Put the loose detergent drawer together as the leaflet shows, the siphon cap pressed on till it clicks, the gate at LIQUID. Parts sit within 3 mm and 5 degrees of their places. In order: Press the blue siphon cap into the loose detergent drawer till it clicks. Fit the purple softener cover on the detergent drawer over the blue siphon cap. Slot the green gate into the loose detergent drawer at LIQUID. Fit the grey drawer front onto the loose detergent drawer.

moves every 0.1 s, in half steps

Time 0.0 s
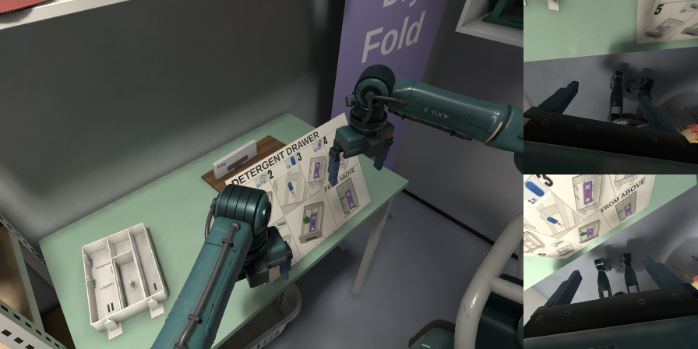C543 R548625378499600501593500538110e613586343 L492637317501600499593500537110e471592245

hold
R500496500 L500496500
R500486500e500486500 L500486500e500486500
R500472500e500470500 L500472500e500470500
R500460500e500460500 L500460500e500460500
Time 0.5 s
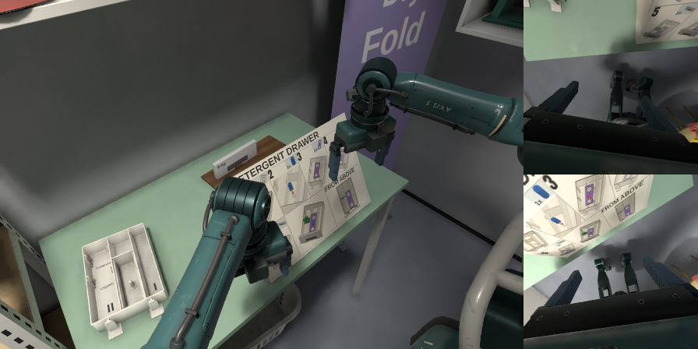C543 R548621378499600501593500538110e613583343 L492632317501600499593500537110e471588245

R500450500e497458500 L500450500e503456500
R500448500e496458499 L500446500e503454500
R500454500e498458499 L500454500e502456501
R500460500e500458500 L500460500e500460500
R500460500e500458500 L500462500e500460500
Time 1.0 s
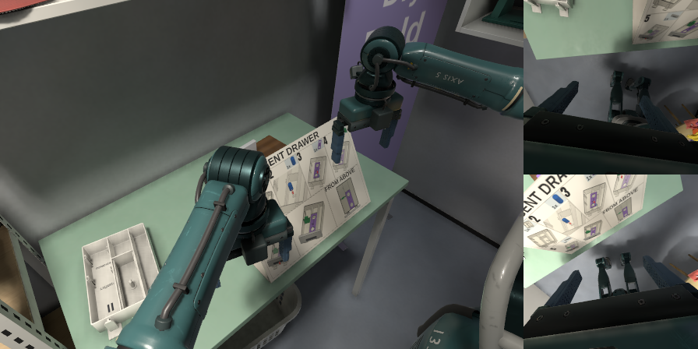C543 R548608378499600501593500538110e613572343 L492619317501600499593500537110e471577245

R500460500e500460500 L500460500e500460500
R500460500e500460500 L500460500e500460500
R500462500e502460501 L500462500e500460500
R500460500e500460500 L500460500e500460500
R500462500e500460500 L500462500e498462499
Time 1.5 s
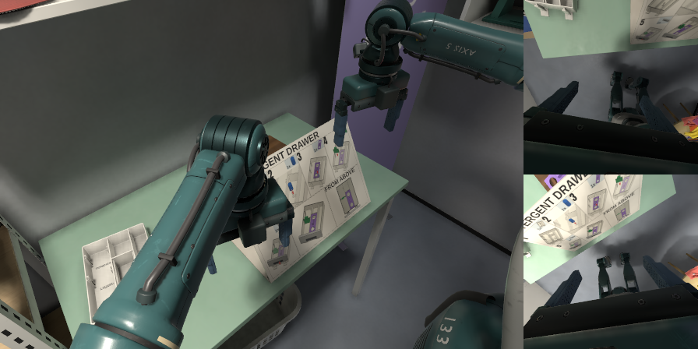C543 R548597378499600501593500538110e613561343 L492608317501600499593500537110e471566245

R500462500e500460500 L500462500e500460500
R500466500e502460501 L500466500e497462500
R500476500e506464502 L500476500e496468499
hold
hold
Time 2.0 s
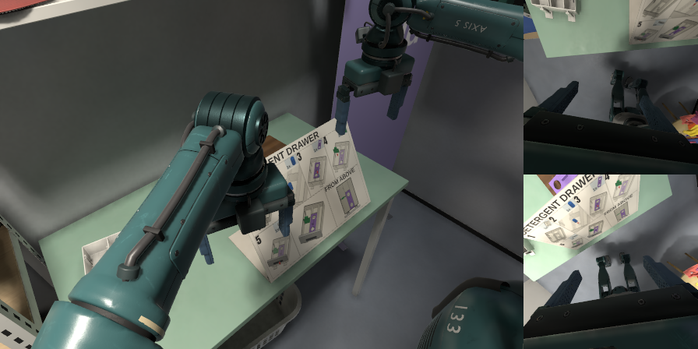C543 R548591378499600501593500538110e613552343 L492603317500600500593500537110e471557245

hold
hold
hold
B503499496
B512497487
B525493475
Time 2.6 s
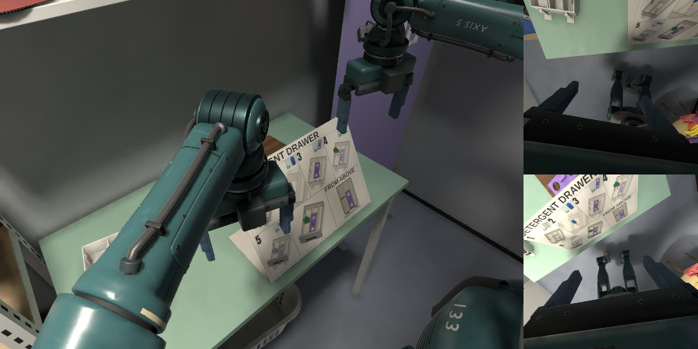C543 R549590379499600501593500536110e614552345 L492602319501600500593500536110e470557249

B537489463
B546485453
B553482445
B558480440
B560480437
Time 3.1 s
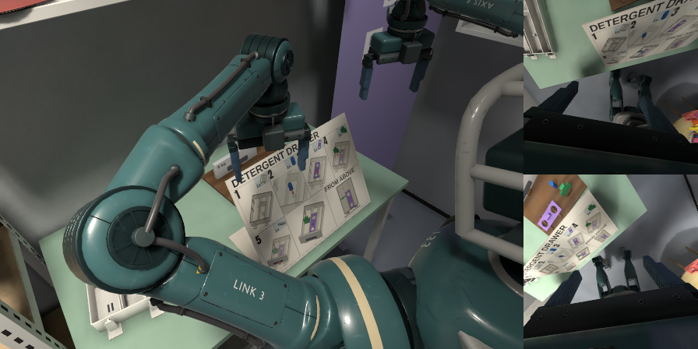C543 R570591410500600501598500519110e628552364 L503602362500600499598500519110e468557296

B560480437
B557481439
B552482445
B545485453
B535489463
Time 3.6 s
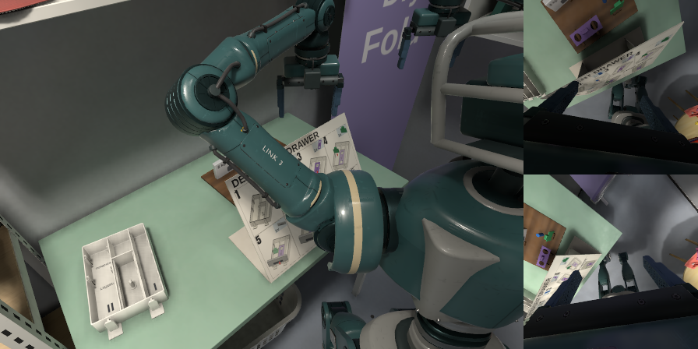C543 R602591441500600501600501497110e648552383 L526603408500600499600500497110e478557350

B524493474
B512496487
hold
hold
hold
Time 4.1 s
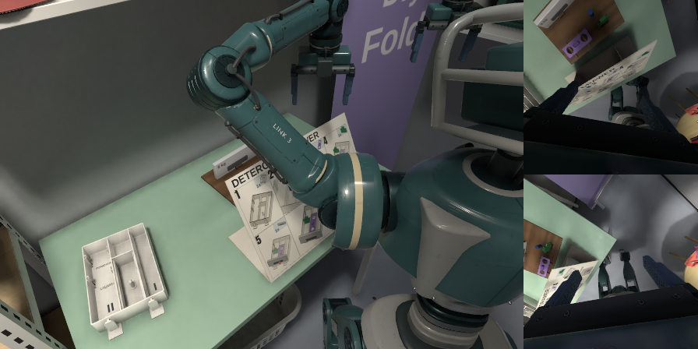C543 R609591446500600501600500492110e653552386 L532602417500600499600500492110e481557362

hold
hold
hold
hold
L493518513500496500460
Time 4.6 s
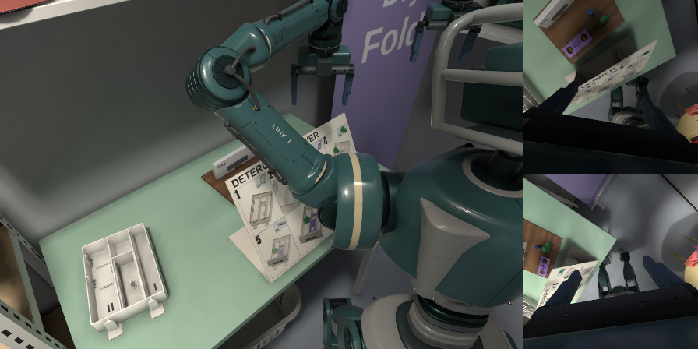C543 R609591446500600501600500492110e653552386 L532602417500600499600500492110e481557362

L485538527500490500460
L475560541500486500460
L470572552500482500460
L469578556500480500460
L469578556500480500460
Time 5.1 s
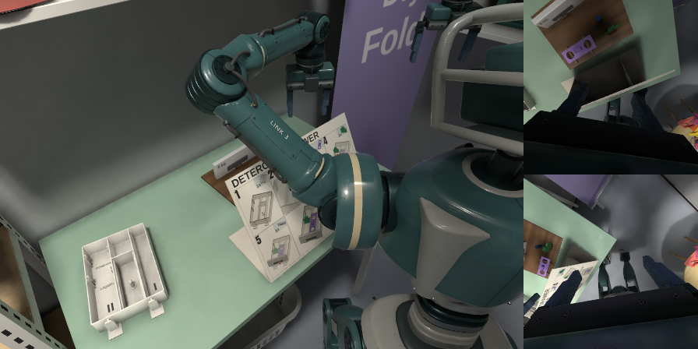C543 R609591447500600501600500492110e653552387 L526618428500600499600500506072e479561369

L467578556502480500464
L467578558502480500500
L467578558502480500500
L467580558502480500500
L467578556502482500500
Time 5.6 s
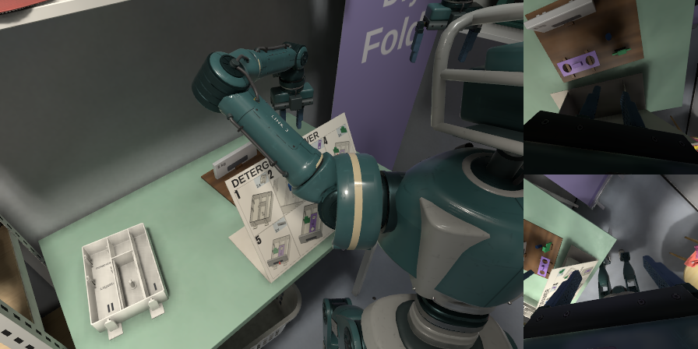C543 R609591447500600501600500492110e653552387 L517640443500600499597500524036e480567380

L467578556502482500500
L469578556502480500500
L467578558502480500500
L470578554502480500500
L473574549502482500500
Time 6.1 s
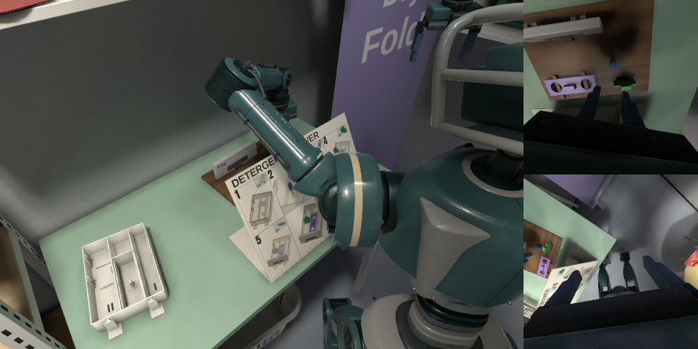C543 R609591447500600501600500492110e653552387 L508662458500600500591500542036e483576393

L481560534502488500500
L489542520
L496520509500498500500
L499506504
hold
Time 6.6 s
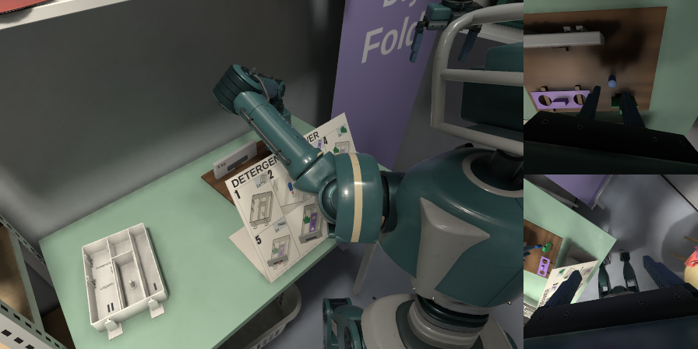C543 R609591447500600501600500492110e653552387 L505671463500600500588500547036e485581399

hold
hold
hold
L501522502
L503544505502500500500
L501552504
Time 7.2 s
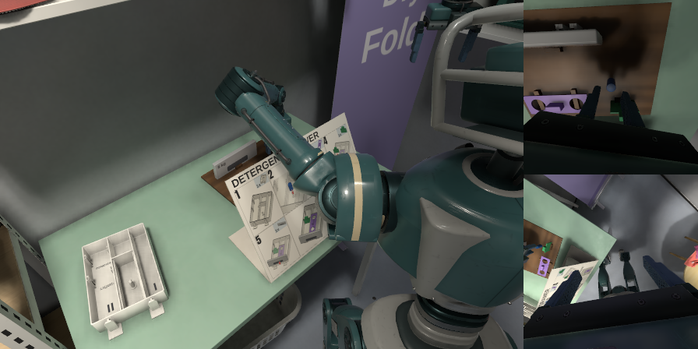C543 R609591447500600501600500492110e653552387 L505678463500600500588500547036e485583401

L499546504
L500540502
L501532502
L500520500
hold
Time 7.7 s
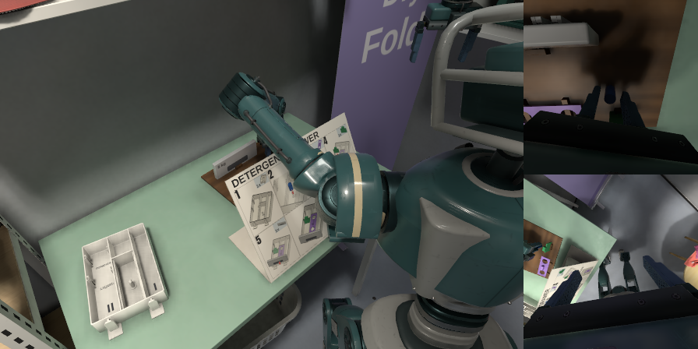C543 R609591447500600501600500492110e653552387 L505686464500600500588500547036e486588404

hold
L500498500500500500464
hold
hold
hold
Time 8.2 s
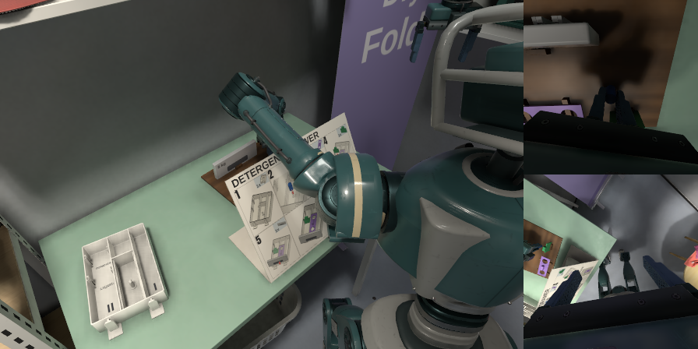C543 R609591447500600501600500492110e653552387 L505686464500600500588500547018e486588404

hold
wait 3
L500474500
L499444498500498500500
L491420487500488498500
L480414472500476500500e479452451
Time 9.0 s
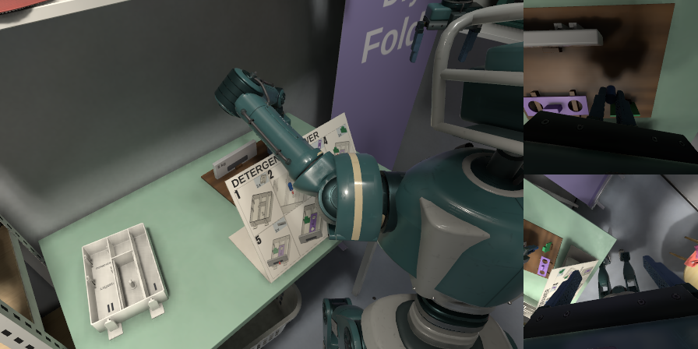C543 R610591447500600501600500492110e653552387 L504675463500600501587500550018e484583400

L459434448498470500500e465458435
L440462427498468500500e450474421
L429486416498468500500
L427498413500468500500
L429504414500468500500
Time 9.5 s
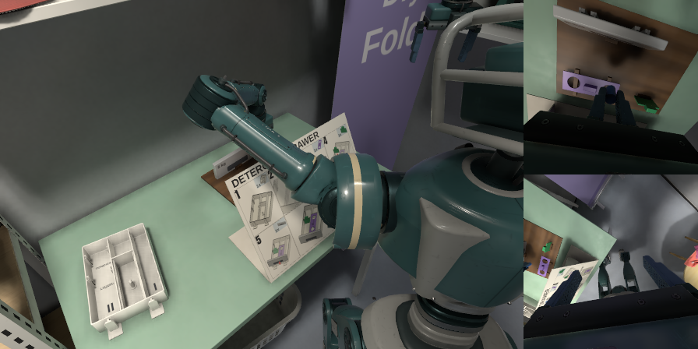C543 R609591446500600501600500492110e653552387 L489665444500600501568499573018e471577378

L429504414498468500500e459508409
L429504414498468501500e475496413
L430504412498468501500e490484417
L428502411498470501500e503472422
L425500413498468500500e511466431
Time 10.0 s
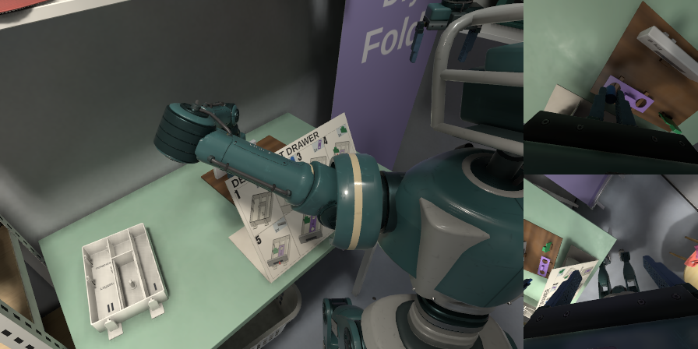C543 R609591446500600501600500492110e653552387 L470666421500600501544499590018e466576354

L425500413498468500500
L426502411498468501500
L427502413498468501500
L429500414500468500500
L429500414500470500500
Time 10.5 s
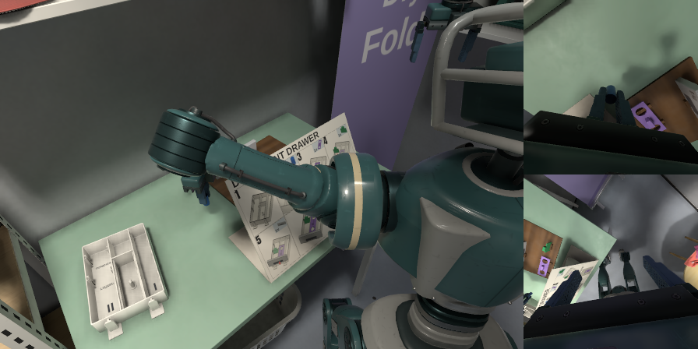C543 R609591447500600501600500492110e653552387 L451666397500600501515499599018e470569337

L427500413500468500500
L427500413498468500500
L429500416498468501500
L429502416498470501500
L429500414498470500500
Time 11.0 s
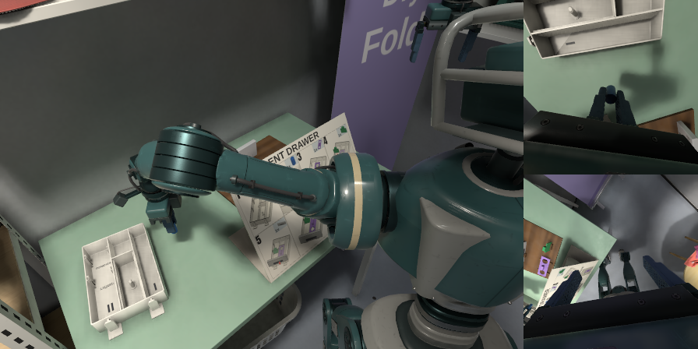C543 R609591447500600501600500492110e653552387 L432666373500600500486500599018e473569327

L429500414500468500500
L429502416500468500500
L430510418498470500500
L437518424498472501500
L456528445500480502500
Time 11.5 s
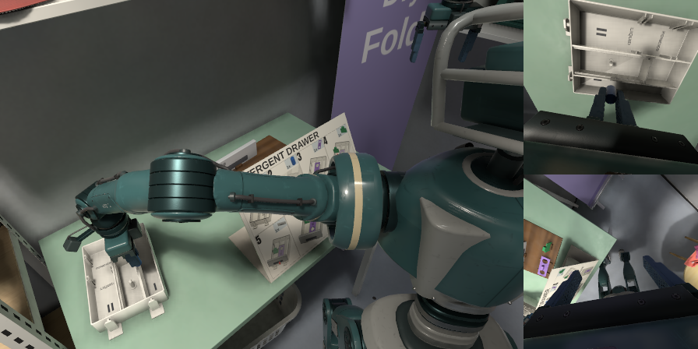C543 R609591447500600501600500492110e653552387 L413668350501600500458500591018e471575321

L476534471500488502500
L490524491e491510510
hold
hold
hold
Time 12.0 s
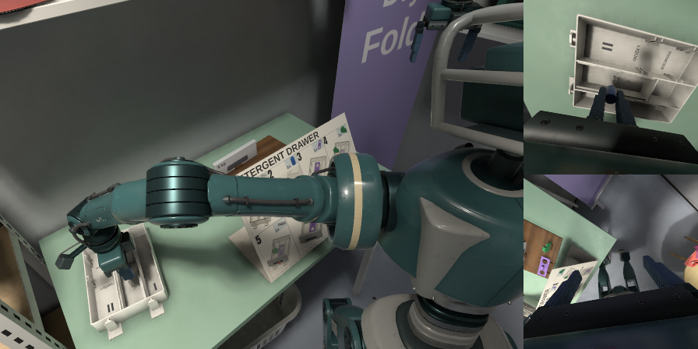C543 R609591447500600501600500492110e653552387 L410672347500600500453500588018e469578322

L500500500
L498504500
L496508501
L495510503
L494510500
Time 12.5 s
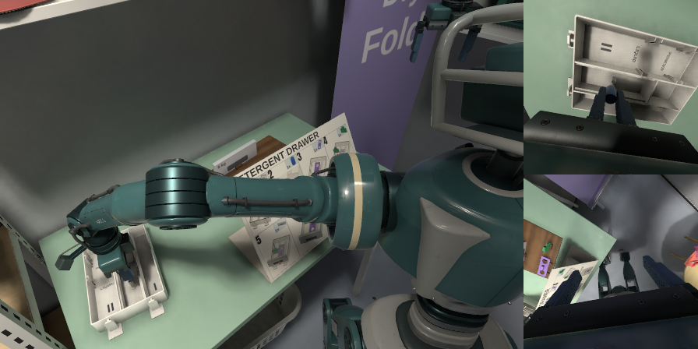C543 R609591446500600501600500492110e653552387 L410674347500600500453500588018e468579322

L494510500
L496510501
L496510501
L494510500
L494510500
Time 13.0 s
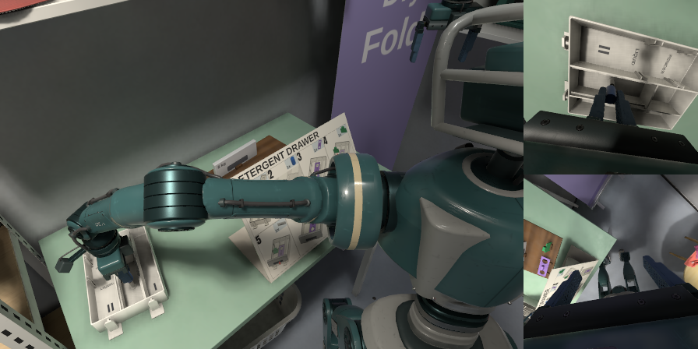C543 R609591447500600501600500492110e653552387 L408676347500600500453500588018e467582323

L496510501
L498510501
L500510500
L500510500
L500510500
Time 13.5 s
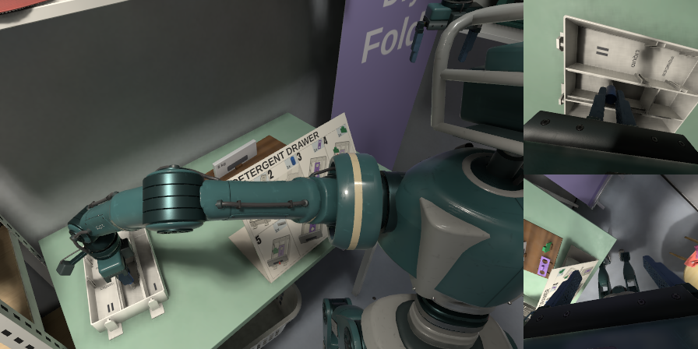C543 R609591447500600501600500492110e653552387 L407679347500600500453500588018e466583324

L500510500
L500512500
L500512500
L500510500
L500510500
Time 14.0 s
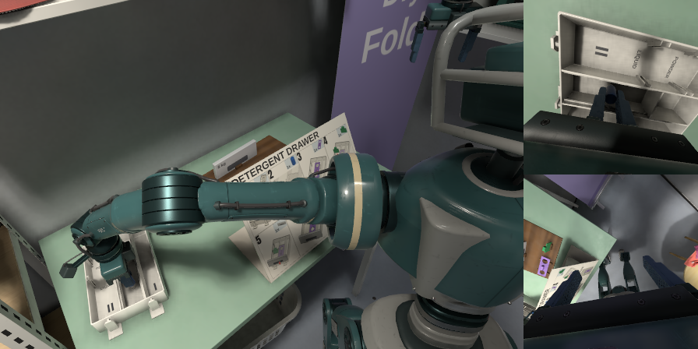C543 R609591447500600501600500492110e653552387 L407682347500600500453500588018e465585324

L500510500
L500512502
L500512502
L500510500
L500510500
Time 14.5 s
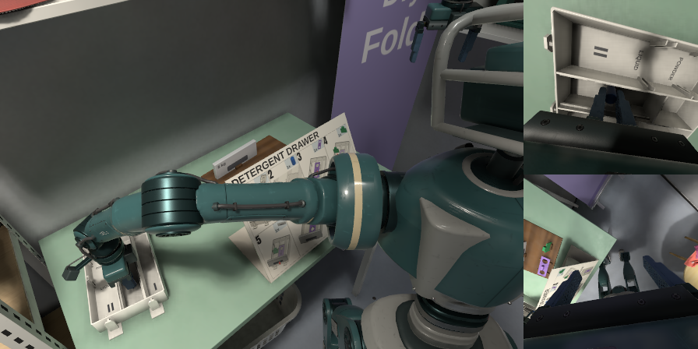C543 R609591446500600501600500492110e653552387 L407685347500600500453500588018e464587325

L500512500
L500516500
L500520500
L498502500
hold
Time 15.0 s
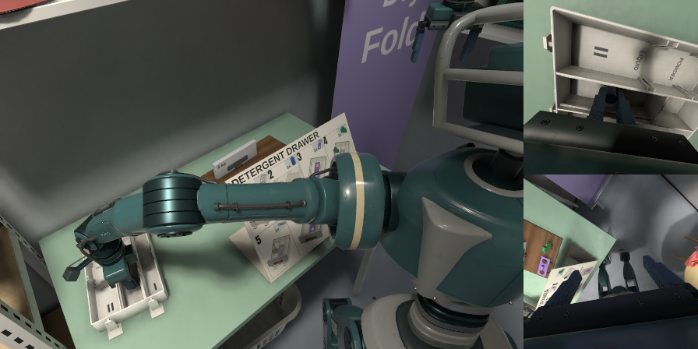C543 R610591447500600501600500492110e653552387 L407685347499600500453500588018e464587325

hold
hold
hold
hold
L502502500500500498514
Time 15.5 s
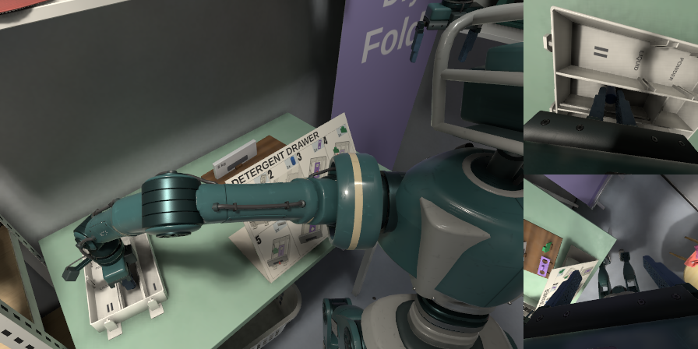C543 R610591447500600501600500492110e653552387 L407685347499600500453500588018e464587325

hold
hold
hold
L500498500
L500478500
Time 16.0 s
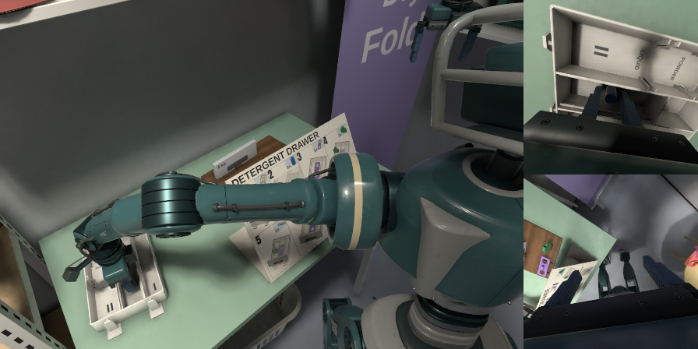C543 R609591447500600501600500492110e653552387 L407685347500600500453500588032e464587325

L500452500
L514430510500498500500
L530420528500496500500
L551438550500494500500
L568466567500492500500
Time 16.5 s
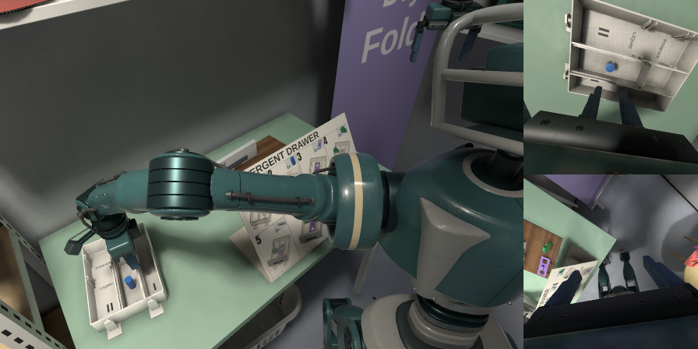C543 R610591446500600501600500492110e653552387 L415668355500600500450500587032e470575323

L576488575500492500500
L579496578500492500500e514462535
L579500580500494498500e512466540
L579500580500494498500
L579500580500492498500
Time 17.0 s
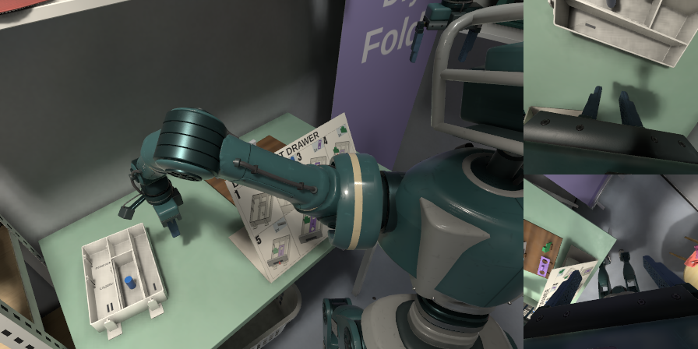C543 R609591447500600501600500492110e653552387 L436667377500600500444500583032e474565332

L579498578502492500500
L579498578502494500500
L579498580500494500500
L579500580500492498500e499496545
L579500580502492499500e497502545
